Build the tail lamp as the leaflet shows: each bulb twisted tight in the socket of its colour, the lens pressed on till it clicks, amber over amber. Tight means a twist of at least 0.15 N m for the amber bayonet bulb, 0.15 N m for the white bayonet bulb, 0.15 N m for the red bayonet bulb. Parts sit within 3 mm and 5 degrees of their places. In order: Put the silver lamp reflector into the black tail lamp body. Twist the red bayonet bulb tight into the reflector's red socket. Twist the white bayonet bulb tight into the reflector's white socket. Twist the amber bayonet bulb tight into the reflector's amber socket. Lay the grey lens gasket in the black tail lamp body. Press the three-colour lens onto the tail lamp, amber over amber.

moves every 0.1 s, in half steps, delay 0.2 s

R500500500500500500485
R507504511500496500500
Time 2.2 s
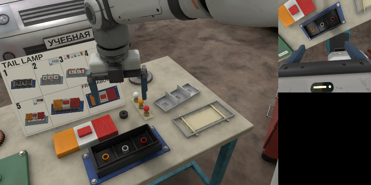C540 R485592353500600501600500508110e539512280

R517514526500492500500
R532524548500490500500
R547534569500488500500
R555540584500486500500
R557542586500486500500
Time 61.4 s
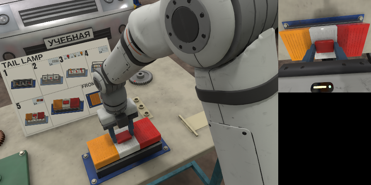C540 R480639359504600496590498544050e521521305

R502504500
R500506500500500502500
R498508500
R498506500
R500508500
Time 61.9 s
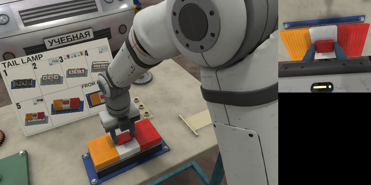C540 R481641359500600500590500544050e522520303

hold
hold
R500500500
R500496500
R500494500
hold
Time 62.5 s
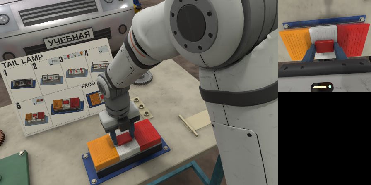C540 R480641359500600500590500544050e522520303

hold
R500498500500500500500
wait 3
R500500500500500500514
R500500500500500500508
hold
hold
R502492498500500500540
R502470498500500500540
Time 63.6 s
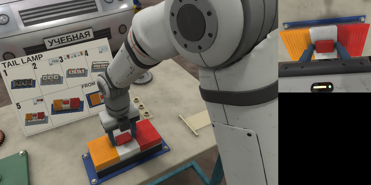C540 R480641359500600500590500544062e522520304

R502444498500500500540
R505420491500500500540
R510408485500500500538
R515410476
R515428476
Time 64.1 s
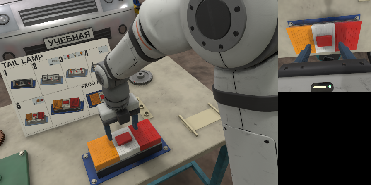C540 R481630358500600500590500544081e526517298

R512454480
R508474487
hold
hold
hold
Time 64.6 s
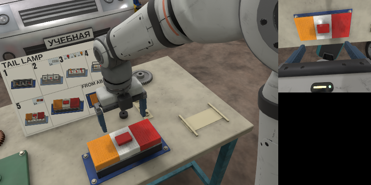C540 R484613353500600500590500544110e534513287

hold
hold
hold
hold
hold
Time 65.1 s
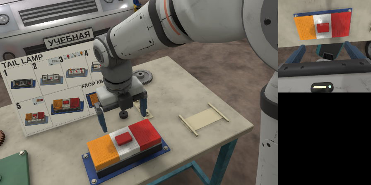C540 R485613353500600500590500544110e535513286

hold
hold
hold
hold
hold
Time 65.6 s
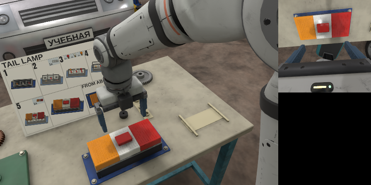C540 R485613353500600500590500544110e534513286

done
